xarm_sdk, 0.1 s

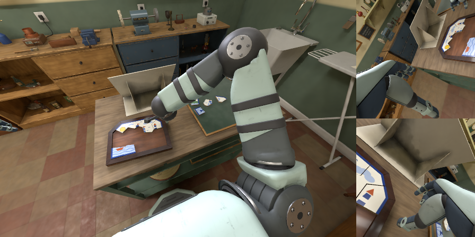R 504 -114 77, 9 -5 -100, 96 -27 10, 40, tips 13 3 104, 12 76 105, 5 36 62, -8 34 55. L 424 377 274, 1 0 -100, -87 50 -1, 81, tips 13 10 103, 18 -89 104, 3 -90 105, -11 -90 102. Base. Head -21 53. Camera 121 -26 564, 56 -22 -80, -37 -93 0
right.set_servo_cartesian([504.4, -113.8, 77.1, 174.5, 1.3, 74.3])
right.set_gripper_position(427)
right.move_thumb(12.6, 2.9, 104.4)
right.move_index(12.4, 75.6, 105.5)
right.move_middle(5.3, 36.5, 62.3)
right.move_ring(-8.2, 33.7, 55.0)
left.set_servo_cartesian([423.8, 377.3, 274.2, -179.5, 0.1, -119.9])
left.set_gripper_position(850)
left.move_thumb(12.6, 10.3, 103.3)
left.move_index(17.7, -89.0, 104.3)
left.move_middle(3.4, -89.5, 105.3)
left.move_ring(-10.6, -90.1, 102.1)
base.move(0.0, 0.0, 0.0)
head.move(-21.5, 52.7)

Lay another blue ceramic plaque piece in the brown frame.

right.set_servo_cartesian([501.3, -180.4, 76.7, 175.7, 1.7, 79.8])
right.set_gripper_position(429)
right.move_thumb(12.6, 2.4, 104.4)
right.move_index(12.5, 75.1, 105.4)
right.move_middle(5.3, 37.1, 61.7)
right.move_ring(-8.2, 33.6, 55.1)
left.set_servo_cartesian([423.6, 377.2, 274.3, -179.6, 0.2, -119.9])
base.move(0.1, 0.2, 0.0)
